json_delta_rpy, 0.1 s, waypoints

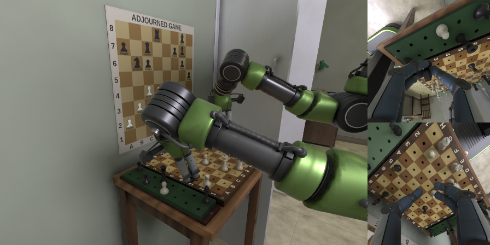R 539 -50 99, -2 -1 -100, -81 58 1, 22, tips 0 -20 145, 12 19 146, -12 18 146. L 517 181 60, -6 -40 -92, 85 -50 16, 3, tips 0 10 144, 12 -9 145, -12 -12 147. Base. Camera 263 560 327, 55 -79 -28, -82 -57 0

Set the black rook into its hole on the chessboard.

{"right": {"position": {"x": 57.5, "y": -81.8, "z": 0.0}, "rotation": {"roll": 0.1, "pitch": -0.3, "yaw": -1.7}, "grip": 0.18, "thumb": {"thumb_x": 0.0, "thumb_y": -0.3, "thumb_z": 0.0}, "index": {"index_x": 0.0, "index_y": 0.1, "index_z": 0.0}, "middle": {"middle_x": 0.0, "middle_y": 0.3, "middle_z": 0.1}}, "left": {"position": {"x": 56.6, "y": -45.8, "z": 0.0}, "rotation": {"roll": -0.2, "pitch": 0.2, "yaw": 0.2}, "grip": 0.00, "thumb": {"thumb_x": 0.0, "thumb_y": -5.4, "thumb_z": -1.9}, "index": {"index_x": 0.0, "index_y": 1.0, "index_z": 0.0}, "middle": {"middle_x": 0.0, "middle_y": 9.0, "middle_z": -3.0}}, "base": {"forward": 0.3, "left": 0.4, "turn_left": 0.0}}
